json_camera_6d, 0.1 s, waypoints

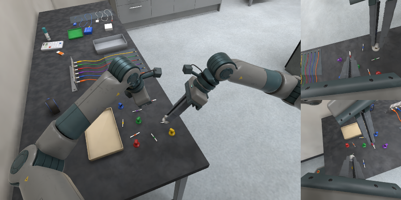R 75 64 699, -56 65 51, 8 -57 82, 13. L -8 2 749, 25 32 91, 36 84 -40, 5. Camera 682, -5 -68 -73
{"right": {"position": [0.075, 0.064, 0.699], "rotation": [-0.822, -0.504, -0.267, 0.084, -0.570, 0.817], "gripper": 0.013}, "left": {"position": [-0.008, 0.002, 0.749], "rotation": [0.898, -0.429, -0.097, 0.360, 0.845, -0.396], "gripper": 0.005}}

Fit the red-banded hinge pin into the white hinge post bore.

{"right": {"position": [0.076, 0.065, 0.699], "rotation": [-0.823, -0.504, -0.261, 0.086, -0.566, 0.820], "gripper": 0.000}, "left": {"position": [-0.017, 0.023, 0.716], "rotation": [0.948, -0.250, -0.197, 0.153, 0.900, -0.407], "gripper": 0.000}}
